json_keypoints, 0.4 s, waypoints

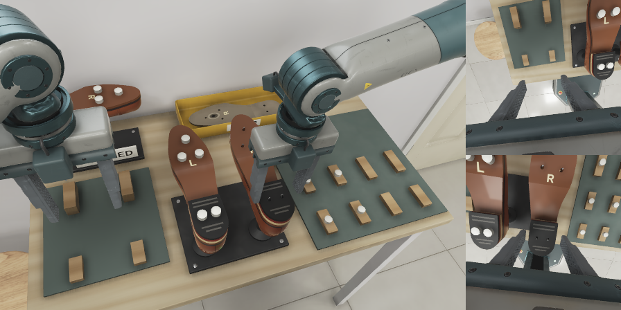R 414 96 191, 0 0 -100, 17 -99 0, 77. L 362 414 276, 0 0 -100, 17 -99 0, 77. Base. Camera 77 268 736, 61 -14 -78, -14 -99 7
{"right": {"points": [413.9, 95.8, 310.9, 406.1, 143.8, 191.0, 422.1, 48.5, 190.8]}, "left": {"points": [362.5, 414.5, 396.2, 370.4, 366.5, 276.3, 354.0, 461.8, 276.1]}, "base": [0.0, 0.0, 0.000]}

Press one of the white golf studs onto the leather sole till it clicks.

{"right": {"points": [468.8, 69.5, 333.5, 471.8, 97.9, 213.5, 466.1, 41.6, 213.4]}, "left": {"points": [362.6, 414.1, 396.2, 370.5, 366.3, 276.2, 354.1, 461.6, 276.2]}, "base": [0.1, 0.0, 0.000]}
